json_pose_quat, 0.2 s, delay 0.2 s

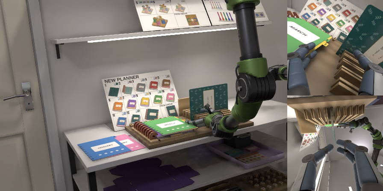R 513 -203 946, -4 98 -21, -100 -4 2, 7, tips 0 -13 145, 12 12 146, -12 11 146. L 457 159 851, 98 18 -11, 21 -91 36, 96, tips 0 57 146, 12 -58 146, -12 -55 146. Base. Camera -795 1016 1295, 89 -41 -21, -43 -90 -8
{"right": {"position": [0.513, -0.203, 0.946], "rotation": [0.432, -0.557, 0.542, 0.458], "gripper": 0.007, "thumb": [0.000, -0.013, 0.145], "index": [0.012, 0.012, 0.146], "middle": [-0.012, 0.011, 0.146]}, "left": {"position": [0.457, 0.159, 0.851], "rotation": [0.065, 0.716, 0.204, 0.665], "gripper": 0.096, "thumb": [0.000, 0.057, 0.146], "index": [0.012, -0.058, 0.146], "middle": [-0.012, -0.055, 0.146]}, "base": [0.000, 0.000, 0.000]}

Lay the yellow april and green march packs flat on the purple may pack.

{"right": {"position": [0.514, -0.203, 0.946], "thumb": [0.000, -0.012, 0.145], "index": [0.012, 0.011, 0.146]}, "left": {"position": [0.456, 0.156, 0.851], "rotation": [0.067, 0.716, 0.207, 0.663], "index": [0.012, -0.057, 0.146], "middle": [-0.012, -0.056, 0.146]}}
